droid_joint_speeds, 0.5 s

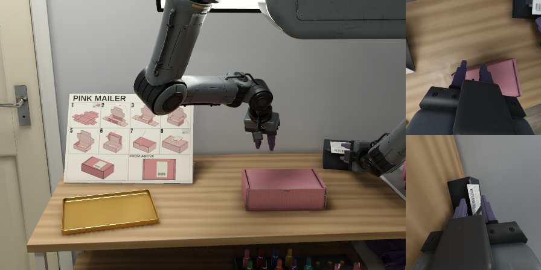R joints 16 10 -35 36 19 25 -54, 607 -225 84, 96 16 -21, 22 -6 97, 34. L joints 19 23 -50 88 -25 -53 54, 503 63 152, 46 -20 -87, -41 -91 0, 32. Torso joints 741. Base. Camera -900 281 655, 95 -2 -32, -2 -100 0

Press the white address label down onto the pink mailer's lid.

[0.15, -0.11, 0.04, -0.32, -0.03, 0.16, -0.02, 0.70, 0.00, 0.00, 0.00, 0.00, 0.00, 0.00, 0.00, 0.65, 0.000, 0.000, 0.000, 0.000]
